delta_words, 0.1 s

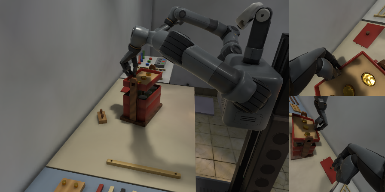R 102 321 1299, 0 100 1, -97 0 -25, 0, tips 23 44 81, 23 47 124, 6 44 75, -13 40 67. L -46 413 1048, 27 95 -12, 86 -30 -42, 0, tips 16 -38 123, 24 -55 125, 6 -55 124, -14 -43 56. Base. Camera 636, 2 46 89, 100 -4 0

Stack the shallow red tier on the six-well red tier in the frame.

R right 0t500501500i500499500m500500501r500500500 L down 13 tipaway 0 open 1t505474488i499514494m500510495r500500500 B500500500
